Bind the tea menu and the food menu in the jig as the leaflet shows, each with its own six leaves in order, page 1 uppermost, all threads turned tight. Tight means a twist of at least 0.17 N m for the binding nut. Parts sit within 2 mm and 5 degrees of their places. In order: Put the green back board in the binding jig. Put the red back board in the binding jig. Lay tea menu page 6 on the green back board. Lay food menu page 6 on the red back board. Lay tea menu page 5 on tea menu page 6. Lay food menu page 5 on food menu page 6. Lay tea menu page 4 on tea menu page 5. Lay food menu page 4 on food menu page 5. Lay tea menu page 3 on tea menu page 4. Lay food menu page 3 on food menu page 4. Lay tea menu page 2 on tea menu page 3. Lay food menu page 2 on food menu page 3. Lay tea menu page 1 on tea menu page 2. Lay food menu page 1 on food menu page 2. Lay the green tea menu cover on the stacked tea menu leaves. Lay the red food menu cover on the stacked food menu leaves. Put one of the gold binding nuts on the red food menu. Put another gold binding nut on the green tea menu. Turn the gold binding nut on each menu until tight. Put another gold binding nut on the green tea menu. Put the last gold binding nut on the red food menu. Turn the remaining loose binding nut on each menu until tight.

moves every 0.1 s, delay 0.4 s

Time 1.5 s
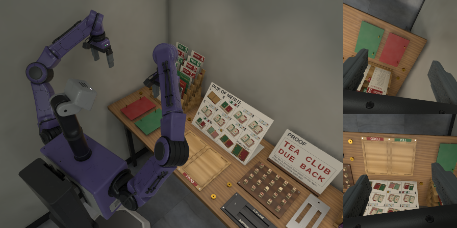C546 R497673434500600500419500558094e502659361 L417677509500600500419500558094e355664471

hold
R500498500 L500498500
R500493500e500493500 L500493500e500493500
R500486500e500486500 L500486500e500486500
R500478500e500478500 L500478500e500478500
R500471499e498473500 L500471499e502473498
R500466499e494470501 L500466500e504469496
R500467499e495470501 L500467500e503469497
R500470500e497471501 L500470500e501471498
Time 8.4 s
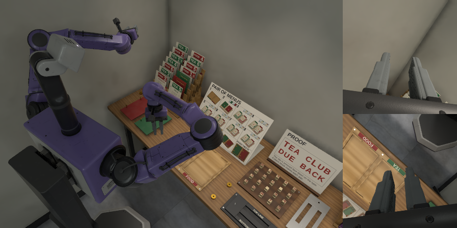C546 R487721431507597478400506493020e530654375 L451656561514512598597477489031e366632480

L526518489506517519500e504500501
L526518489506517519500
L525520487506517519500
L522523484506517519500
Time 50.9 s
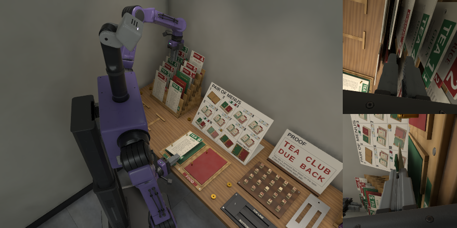C546 R512786443575500567511598487002e494744338 L503721582487598486572519567013e457629537

hold
hold
hold
L500507500
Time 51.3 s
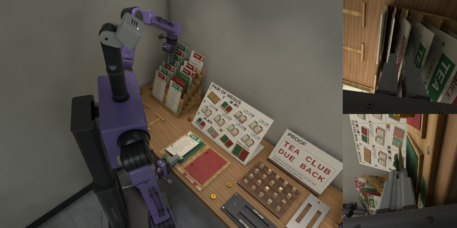C546 R512786443575500567511598487002e494744338 L497728587486598487573519565013e454633542

L499514499
L498520498
L498520498
L498515498
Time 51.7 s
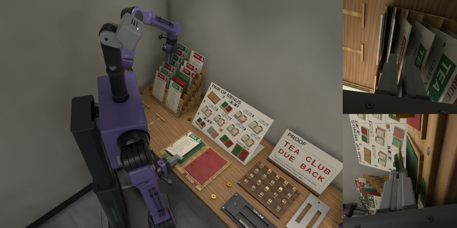C546 R512786443575500567511598487002e494744338 L497729587486598487573519565013e454633542

L499508499
hold
R500500499500500499511 L500500500500500500487
hold
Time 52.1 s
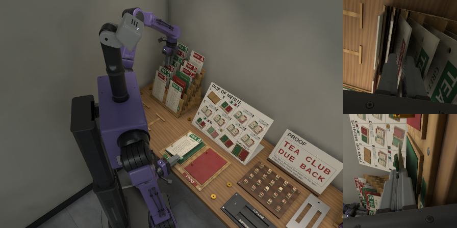C546 R512786444575500567511598487002e494744338 L496734587485598487573519565013e455634543

hold
hold
R500500501
hold
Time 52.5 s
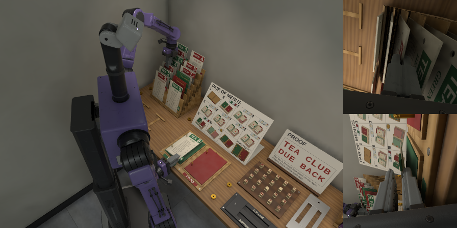C546 R512786443575500567512598487013e494744338 L496736586485598487573520565003e455635543

R499500498 L501497501
R496498487 L503478503
R493497475 L506456505e498484484
R488497470 L508438506e501479478
R486495472501500500503 L508430506e504478475
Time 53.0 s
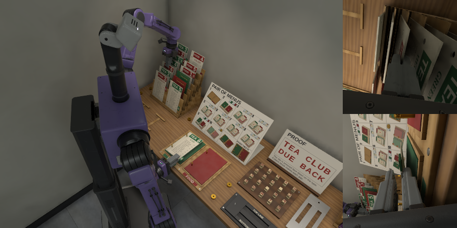C546 R512786443575500567512598487013e494744338 L496736586484598486573521565002e456635544

R491477485502499498500 L509428507501500498500e504481477
R498456500503498496506 L510429509501500498500e503486482
R508441517505495491500 L511430510
R515436529508491486500 L511432509501500499500
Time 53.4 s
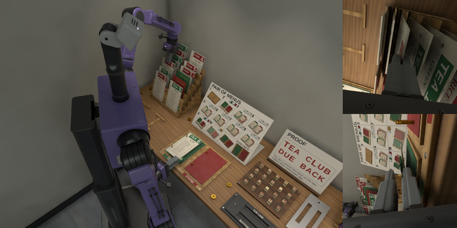C546 R510786438574500567512598487013e493742334 L497725588485598486573521565002e455632540

R520436536510488482500 L511441499498501501500
R522436538510487480500 L510455485495502504500
R521436537510486480500 L510475464490503508500
R521437535510485481500 L509492447485503511500
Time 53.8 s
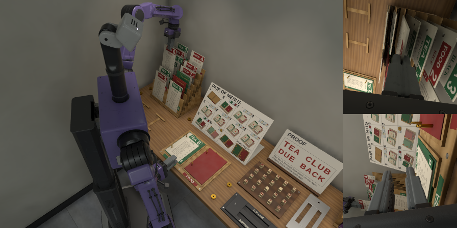C546 R508775435573496568516598490022e494738329 L500702590487598488574518565002e456627534

R520437533510484482500 L510504434481503513500
R519437531510484482500 L511509429479502513500
R519437529509484482500 L515511427479500512500
R517441526508484483500 L518512428479498510500
